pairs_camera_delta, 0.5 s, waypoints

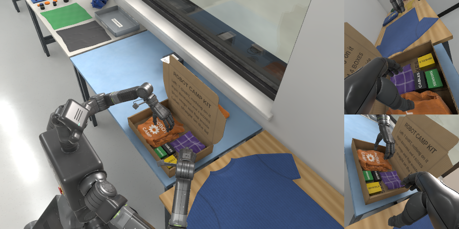R 44 226 1361, -6 50 86, 20 -84 51, 84, tips 15 -3 124, 21 97 126, 4 96 125, -13 97 122, -28 98 106. L -56 66 1608, 6 74 67, -80 -37 48, 77, tips 15 -1 125, 21 -92 126, 4 -94 125, -13 -94 122, -28 -95 107. Base. Camera 1385, 1 -68 -74

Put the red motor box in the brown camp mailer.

R: position x=+0 y=+0 z=+0 grip=-1 thumb thumb_x=+0 thumb_y=+1 thumb_z=+0 middle middle_x=+0 middle_y=+0 middle_z=+0 ring ring_x=+0 ring_y=+0 ring_z=+0 little little_x=+0 little_y=+0 little_z=+0 | L: position x=-38 y=-44 z=+12 rotation rx=-0.3 ry=-13.3 rz=-15.7 grip=-1 thumb thumb_x=+0 thumb_y=-1 thumb_z=+0 index index_x=+0 index_y=+0 index_z=+0 middle middle_x=+0 middle_y=+2 middle_z=+0 ring ring_x=+0 ring_y=+1 ring_z=+0 little little_x=+0 little_y=+1 little_z=+0 | base forward=+0 left=+0 turn_left=+0.0
